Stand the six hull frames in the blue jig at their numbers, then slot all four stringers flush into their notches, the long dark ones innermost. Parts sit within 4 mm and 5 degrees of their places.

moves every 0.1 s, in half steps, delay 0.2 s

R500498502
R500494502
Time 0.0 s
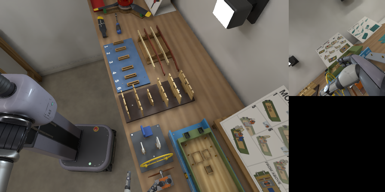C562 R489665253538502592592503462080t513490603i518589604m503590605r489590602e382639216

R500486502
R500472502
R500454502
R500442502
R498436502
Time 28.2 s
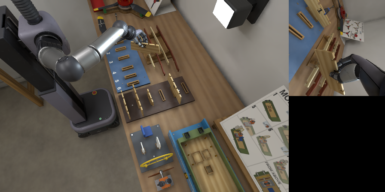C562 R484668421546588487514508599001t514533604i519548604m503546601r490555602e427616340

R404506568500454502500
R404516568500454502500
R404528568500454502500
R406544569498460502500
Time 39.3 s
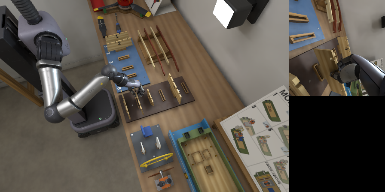C562 R479688354511592463593503536001t514534604i518549603m504547602r490555602e395666319

R490410527500484502500
R482430543498472502500
R477452556498466502500
R474474566498458500500
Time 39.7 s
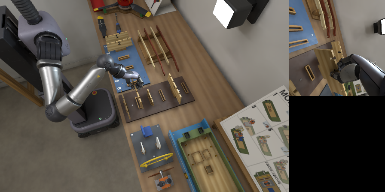C562 R478672357513592464590504544001t514534604i518549603m504547602r490555602e399660319

R474486570500456500500
R474494572500454500500
R472496572498454502500
R472498574498454502500
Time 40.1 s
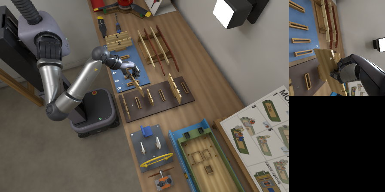C562 R474669369522592468576504565001t514534604i518549603m504547602r490555602e401658319

R472498572498454502500
R472500572500454502500
R472500572500454502500
R474500572500454502500
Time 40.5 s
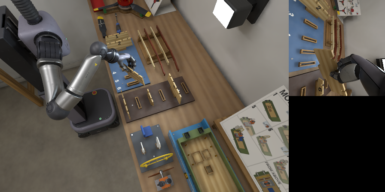C562 R470669381529592474556506583001t514534604i518549603m504547602r490555602e403654319

R474498572500452500500
R474500572500452500500
R472498572500454500500
R474500572500454502500
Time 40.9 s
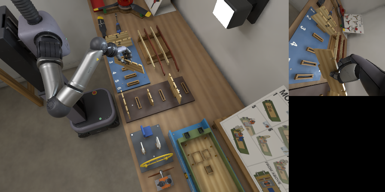C562 R465669393535592482530507595001t514534604i518549603m504547602r490555602e407648319

R474502572500454502500
R474508572500454502500
R474516572498454502500
R472526572498454502500
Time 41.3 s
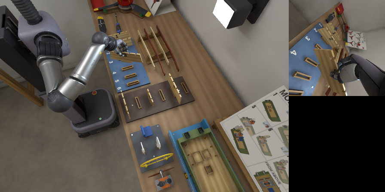C562 R461669406538592492503508600001t514534604i518549603m504547602r490555602e412638322

R472534574500454500500
R472544576500456500500
R474550576500462500500
R476552570500470502500
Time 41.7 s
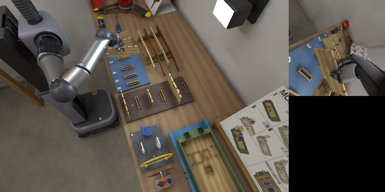C562 R456675418538592501477509597001t514534604i518549603m504547602r490555602e420628328

R479550560500478502500
R482544543
R488536527
R493524513
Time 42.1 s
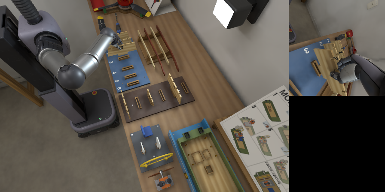C562 R453684429537593506462509592001t514534604i518549603m504547602r490555602e428622337

R498514506
hold
R498502502
hold
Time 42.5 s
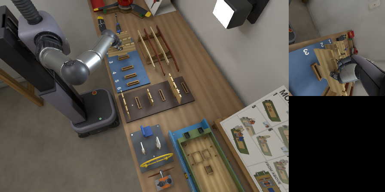C562 R452687431537593506462509592001t514534604i518549603m504547602r490555602e430622339

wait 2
R500502502500498498500
R500506502498498498500
R500510502496500496500
R500514502496500496500
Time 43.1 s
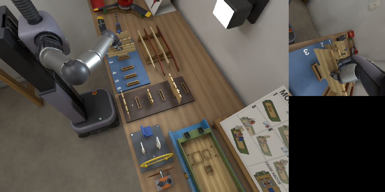C562 R452688431537593507462509592001t514534604i518549603m504547602r490555602e430622339

R498516502496500496500
R498516502
R498516502
R500516502
